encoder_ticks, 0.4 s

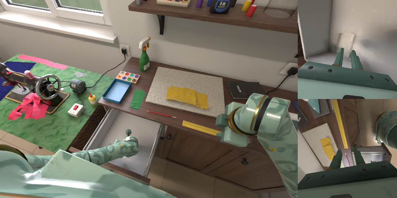R joints 35 25 -43 131 136 164 72, 386 -138 1028, 33 1 -94, -94 -3 -33, 35. L joints 9 17 -47 65 22 -93 -105, 281 285 644, 1 50 -86, 1 -86 -50, 23. Torso joints 423. Base. Head 20 52. Camera 110 26 1453, 58 21 -79, 34 -94 0
2442,2334,1560,3536,3595,3917,2867,35,2152,2238,1515,2786,2296,989,850,23,423,0,0,2048,2276,2639

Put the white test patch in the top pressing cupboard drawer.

2442,2334,1559,3536,3595,3918,2868,35,2094,2350,1583,2995,2433,979,777,23,423,0,0,2048,2275,2639
